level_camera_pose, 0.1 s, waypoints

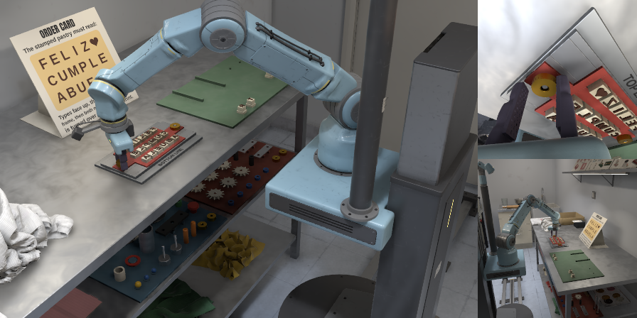R -314 850 1321, 0 100 1, -44 -1 90, 35. Base. Camera 1739, -1 55 84, 100 1 0
R421712580500600501456499590035 B500500500

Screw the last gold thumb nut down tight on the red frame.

R419713579500600501409499541035
